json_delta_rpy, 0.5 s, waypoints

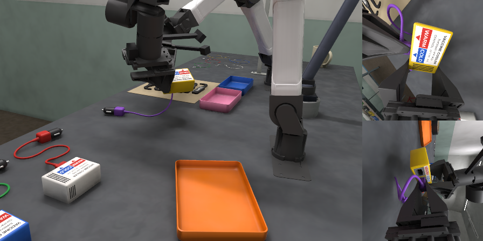R 363 135 118, -11 93 -35, -17 33 93, 14. L 368 186 104, 17 -35 -92, -52 76 -39, 54. Camera 167 963 319, 18 -91 -37, -98 -21 4

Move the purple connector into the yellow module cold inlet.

{"right": {"position": {"x": -2.4, "y": 0.2, "z": -1.8}, "rotation": {"roll": -0.5, "pitch": 0.2, "yaw": 0.0}, "grip": 0.05}, "left": {"position": {"x": -2.6, "y": 0.3, "z": -1.9}, "rotation": {"roll": 0.4, "pitch": 0.6, "yaw": 0.2}, "grip": 0.59}}
